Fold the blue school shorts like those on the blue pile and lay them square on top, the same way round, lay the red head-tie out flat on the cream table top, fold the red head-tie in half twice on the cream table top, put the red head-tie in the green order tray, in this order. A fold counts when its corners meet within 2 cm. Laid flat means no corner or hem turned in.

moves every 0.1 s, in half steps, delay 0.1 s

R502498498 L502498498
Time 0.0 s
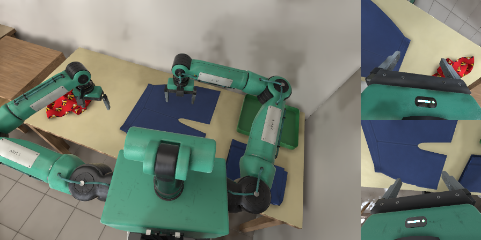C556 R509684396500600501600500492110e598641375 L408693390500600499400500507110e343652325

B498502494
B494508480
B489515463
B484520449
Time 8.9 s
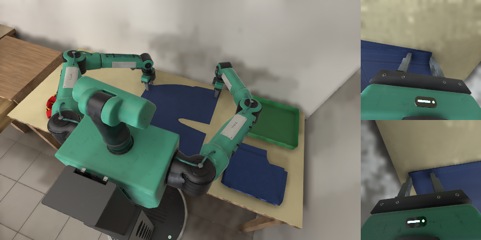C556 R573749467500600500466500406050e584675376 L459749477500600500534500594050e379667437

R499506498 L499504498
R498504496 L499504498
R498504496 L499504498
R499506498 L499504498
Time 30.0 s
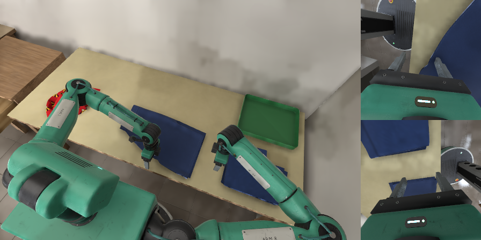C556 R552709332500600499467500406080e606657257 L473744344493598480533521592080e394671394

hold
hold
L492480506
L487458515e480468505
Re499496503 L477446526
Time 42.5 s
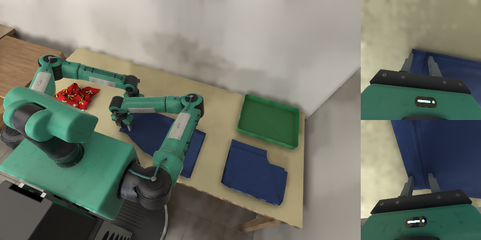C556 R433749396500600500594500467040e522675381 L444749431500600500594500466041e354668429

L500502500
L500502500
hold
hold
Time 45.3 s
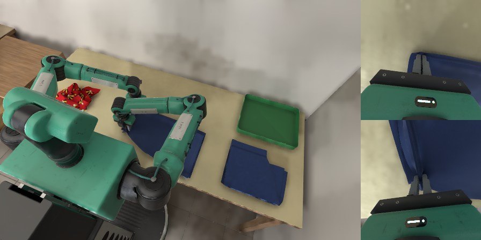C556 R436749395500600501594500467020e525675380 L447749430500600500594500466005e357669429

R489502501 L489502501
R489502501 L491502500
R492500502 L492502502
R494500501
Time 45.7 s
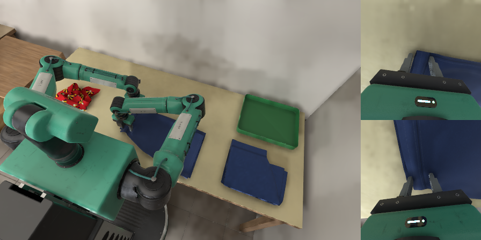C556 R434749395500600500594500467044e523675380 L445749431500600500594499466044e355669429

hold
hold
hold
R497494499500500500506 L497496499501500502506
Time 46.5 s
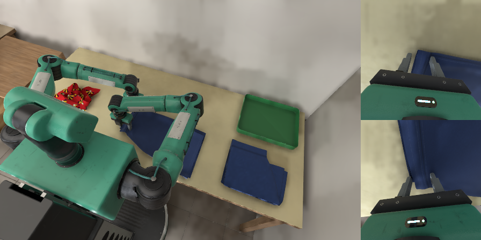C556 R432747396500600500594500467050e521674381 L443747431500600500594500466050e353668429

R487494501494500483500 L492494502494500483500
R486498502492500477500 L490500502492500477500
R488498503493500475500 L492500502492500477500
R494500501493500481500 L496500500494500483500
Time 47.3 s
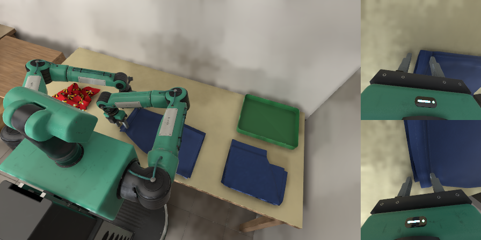C556 R429747397521597492592478467050e505671386 L441747432520598493592479467050e340672425

hold
hold
hold
hold
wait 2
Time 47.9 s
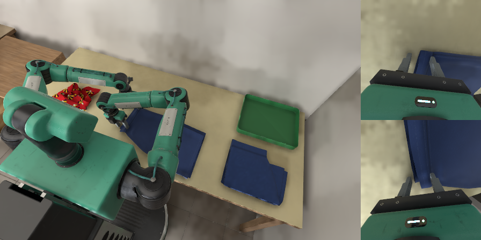C556 R429748397522597493592477467050e505672386 L441748432520598493592478467050e339673425

hold
L504498498
hold
L501498497
hold
R501498497500500500512 L503498497
R505498497 L511500495
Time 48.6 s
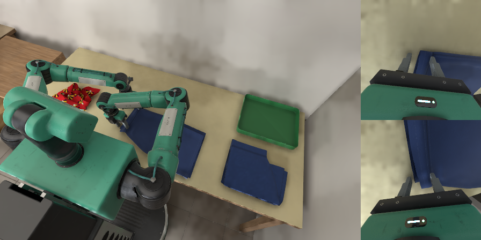C556 R429748397522597493592477467050e505672386 L441748432520598493592478467050e340673425

R507500497 L516500492499500498500
R509500496 L518500492
R506498495 L512500492
hold
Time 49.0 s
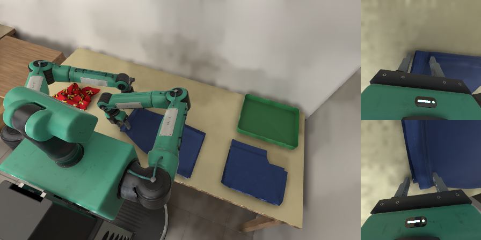C556 R430748397522597493592477467062e506672386 L444748431521597492592477467050e342673425

L501498497
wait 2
R501500497 L501500497
R503502497 L503502497
R503504497 L503504497
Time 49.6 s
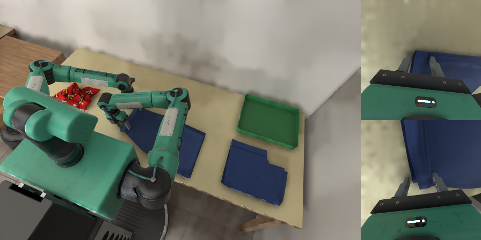C556 R430748397522597493592477467062e506672385 L444748431521597492592477467050e342674426

R504506498 L503506497
R502506499 L503508497
hold
hold
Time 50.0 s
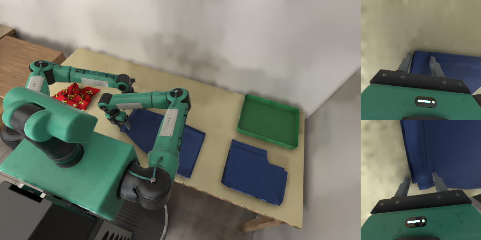C556 R430748397521597493592478467062e507672385 L445749431521598493592478467051e343674426

L501506497
hold
hold
R507506497499500498493 L505506497499500498493
R515508493 L511508495
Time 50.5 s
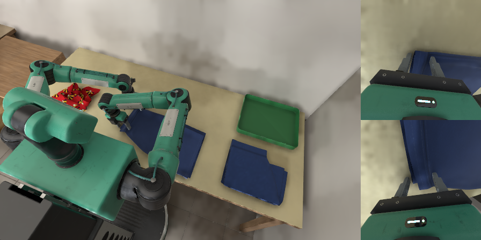C556 R430748397521598493592478467062e507672385 L445749431521598493592478467050e343674426

R518506492499500498493 L516508492
R524506491 L520506491499500498493
R526504490499500498493 L522504490
R528504489 L522502490500500496493
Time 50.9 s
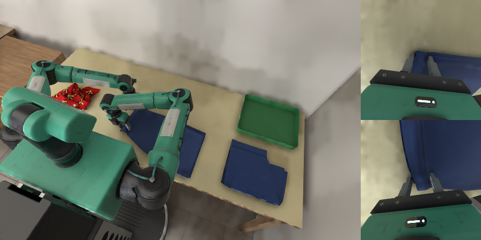C556 R433749396520598493592478467041e509672385 L446749430520598492592479468038e345674426

R520502491499500498493 L516502493
L507502497499500498493
R505500496498500496493 L504502498
L502500499502500499493
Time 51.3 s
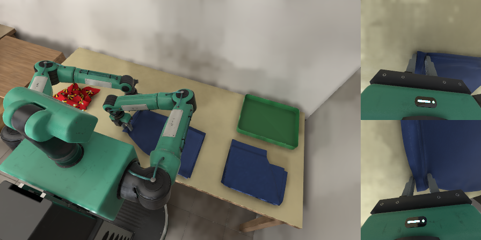C556 R436749395521598493592478467028e513672384 L449749429521597492592478468024e347675427

R501502497500500500493 L504502498
L501502497500500500493
R503504497500500500493 L501502497
L499502498500500500496
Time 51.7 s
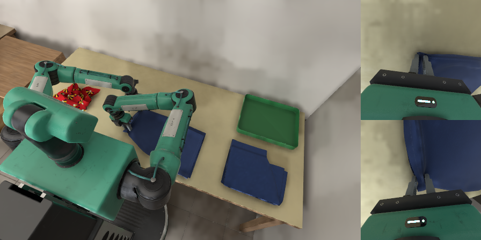C556 R436749394521597493592478467016e512672384 L449750429521597492592477467012e347675427

R502504499500500500494
L500504500500500500497
R502506499501500502495
hold
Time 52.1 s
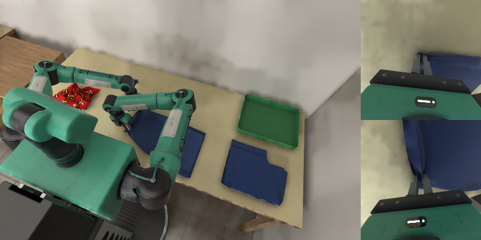C556 R436749394522597493592477467012e512672384 L449749429522597492592477467006e347675427

hold
R499506498 L499506498501500502497
R501498497499500503496 L499500498502500504504
R503486497500500504500 L501490497503500505504
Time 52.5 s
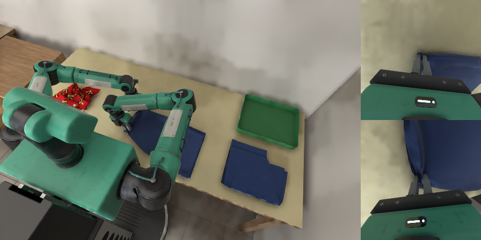C556 R436749394522597493592477467012e512672384 L450749429522597492591476467005e347675427

R507470497502500510500 L507472497504500509500
R513450494505500511500 L511452495504500514500
R518440492506502513500 L517440494504500514500
R517440490504502514500 L520438491504500514500
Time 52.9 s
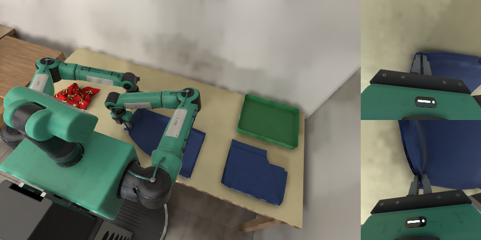C556 R438743394516599494593483467011e518669383 L451744429516599494593483467005e350671428

R519446489503500512500 L523442492505500511500
R522448490502500508500 L523446492503500507500
R525448488500500504500 L526450490503500505500e536468506
R530448488502500504500 L528448489503500505500
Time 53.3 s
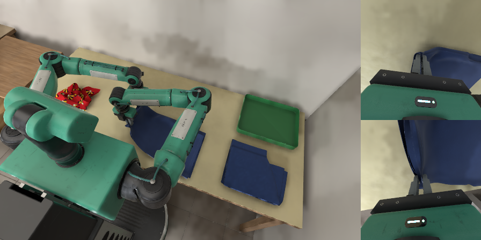C556 R443730392507600497594492466011e528663379 L456730427508600497594492466004e358664430

R533450485502500504504 L531448486503500505500
R535450486502500504500 L535450486503498505500
R537452485500500504504 L540452486503500505500
R541454483501500506504 L541454483503500505500
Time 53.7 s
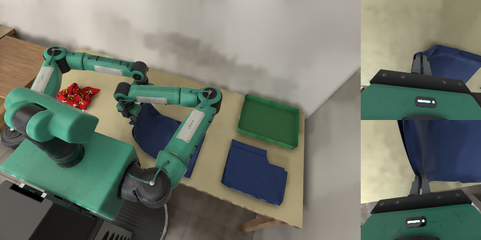C556 R449720390504600499594495466006e537657375 L462720425504600499594496467004e366657430

R541458483503500505504 L541458483502500504500
R536464483502500504500 L539464484502500504500
R529472487 L532470488502500504500e540478495
R522478490501500502500 L522478490
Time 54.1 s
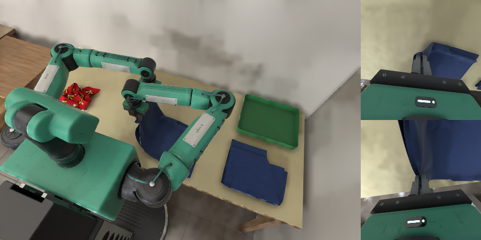C556 R459711386500600500594500466005e547654368 L471711421500600500594500466004e377653430

R513486494 L513486494
R505494496
hold
hold
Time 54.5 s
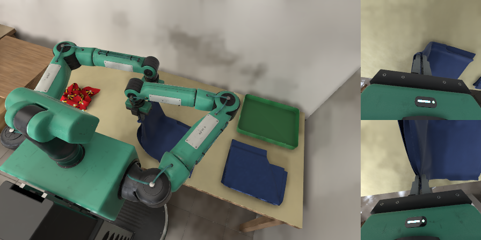C556 R461708386500600500594500466005e551652365 L474709420500600500594500466004e381650429

L499498498
L499498498501500502500
hold
R497500499
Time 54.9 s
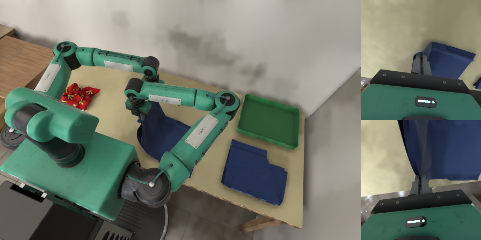C556 R461708386500600500594500466005e551652365 L474709420499600500594501466004e381650429

hold
hold
R498498496
hold
hold
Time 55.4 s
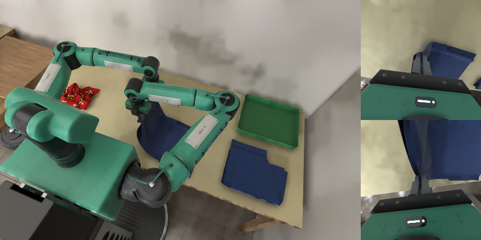C556 R461708386500600500594500466005e551652365 L474709420499600500594501466004e381650429

hold
B500499500
B500493500
B501480501
B501465501
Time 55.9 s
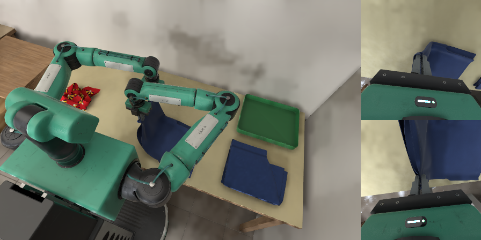C556 R461708386500600500594500466005e552652364 L474709420499600500594501466004e383650429

B501453501
B501446501
B502441501
B502441501
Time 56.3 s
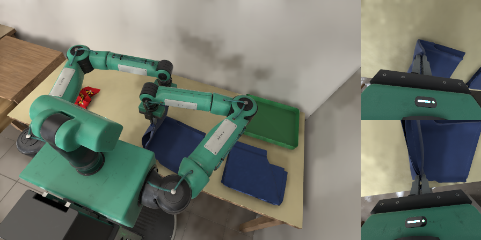C556 R477708380500600500594500466005e570652359 L490709415499600500594501467004e400650422

B501445501
B501451501
B501461501
R493498499500500500500 B501473500
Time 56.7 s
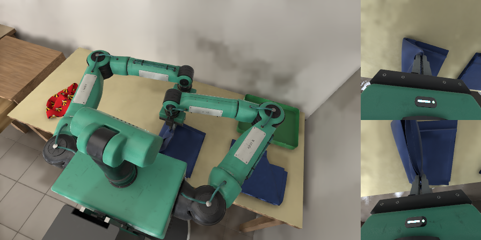C556 R503708372499600500594501467005e592652352 L515709407499600500594501467004e422650415

B500489500
hold
hold
hold
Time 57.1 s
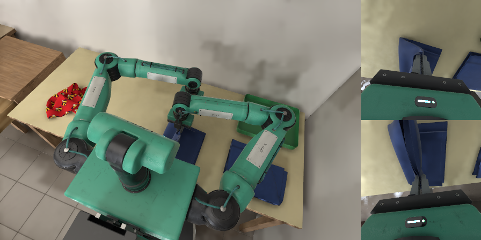C556 R509708370499600500594501467005e598652350 L521709405499600500594501467004e428650413

hold
hold
hold
R497498499
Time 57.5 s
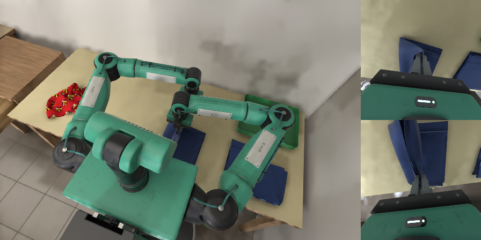C556 R509708370499600500594501467005e598652350 L521709405499600500594501467004e429650413

hold
hold
hold
R510502493502500504500 L508502494502500504500
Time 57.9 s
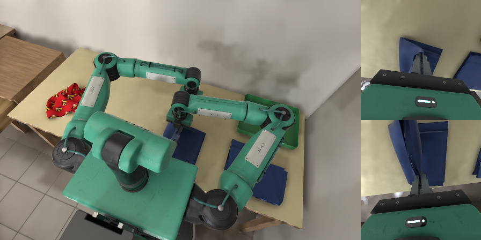C556 R508708370499600500594501467005e598652350 L521709405499600500594501467004e429650413

R521508488503500507500 L519508489502500505500
R536516482504500509500 L534514483504500509500
R543520478504500514500 L543520478506502513500
R542524477505500515500 L543524478507502515500
